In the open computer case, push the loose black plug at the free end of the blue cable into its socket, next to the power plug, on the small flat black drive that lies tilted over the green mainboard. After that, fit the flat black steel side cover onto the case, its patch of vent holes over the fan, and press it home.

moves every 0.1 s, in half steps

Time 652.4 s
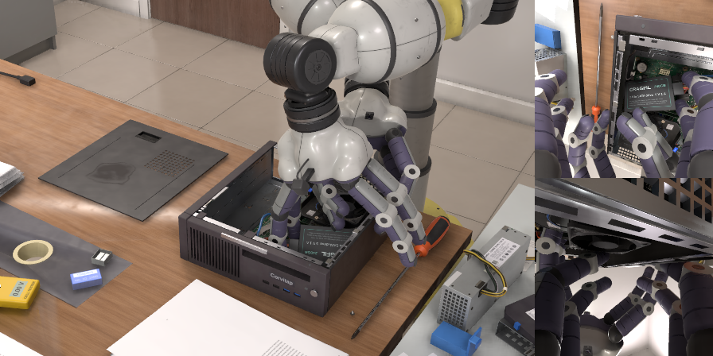C534 R543707535492550414600506494050t530462734i529538734m471538735r471463734e489628701 L536714525528596494413528541202t530616734i529385734m471385735r471615735e602629608

R493508501 L508506501497500490500t499489504
L510508499497500490500
L511508501497502490500
R493508501t500496501i500496499 L511510501497502490500
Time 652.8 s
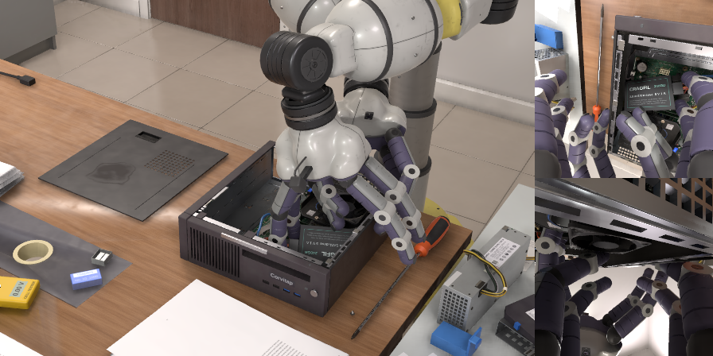C534 R543707535492550413600505494050t530463734i529538735m471538735r471463734e488628701 L536713525529595492414530541202t530616735i529385734m471385735r471615735e602629608

L511510501495500488500t499489503
hold
R493506501 L511510501497500487500
hold
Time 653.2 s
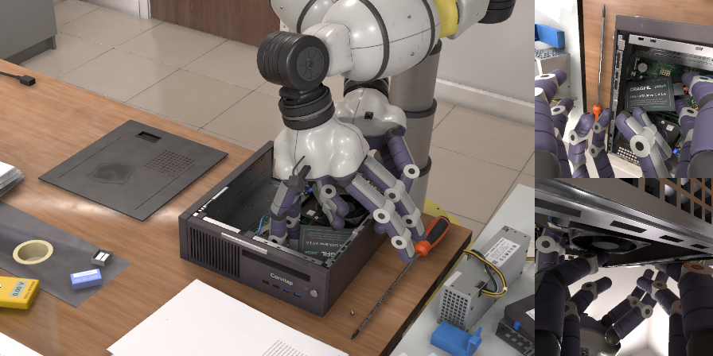C534 R542707535492550414600505494050t529463734i529538735m471538735r471463734e488628702 L536713525531595491414532540202t529616734i529385734m471385735r471615735e600629608

R490508501t501496501i500495498
Ri500495498
R493506501
Ri500494498
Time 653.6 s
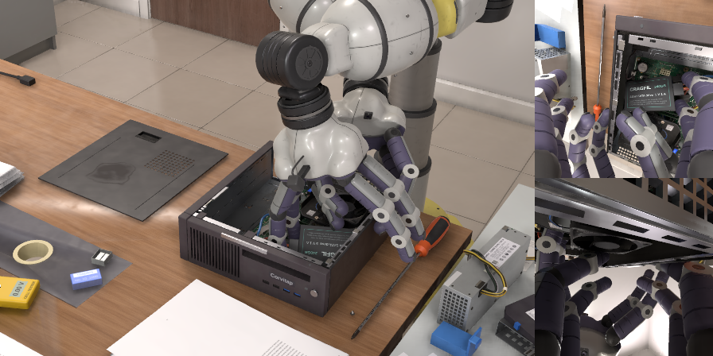C534 R542707535492550414600505494051t529463734i529539735m471538735r471463734e488628702 L536713525531595491414532540202t529616734i529385734m471385735r471615735e600629609

Lt499488504
Rt501495501 L514510501498502488500
Ri500493498 L513510503497502487500
Lt500487504
